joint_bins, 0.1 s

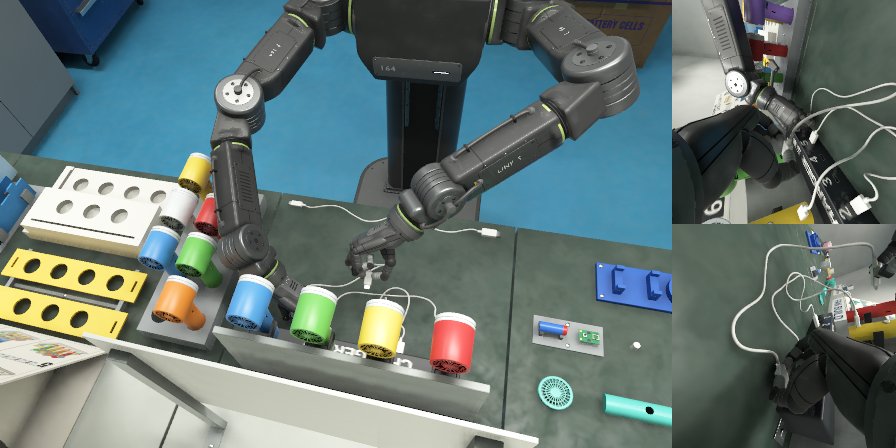R joints 87 24 -104 48 134 -48 -97, 695 -127 812, 42 1 -91, -6 100 -2, 5, tips 15 26 91, 15 51 92, 6 37 54, -8 34 49, -18 33 44. L joints 113 22 -121 86 103 -19 -42, 640 -5 936, 64 -1 -76, 1 100 -1, 3, tips 17 -27 91, 15 -48 92, 5 -38 52, -9 -36 47, -19 -35 43. Torso joints 606. Base. Camera 1002 109 1701, -51 -21 -83, -24 97 -10

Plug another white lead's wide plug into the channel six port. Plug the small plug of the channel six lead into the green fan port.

131 133 122 144 118 148 138 0 128 130 127 128 127 127 128 128 128 128 128 128 128 128 128 128 128 128 128 128 128 128 0 128 128 128 128 128 128 128 128 128 128 128 128 128 128 128 128 128 128 128
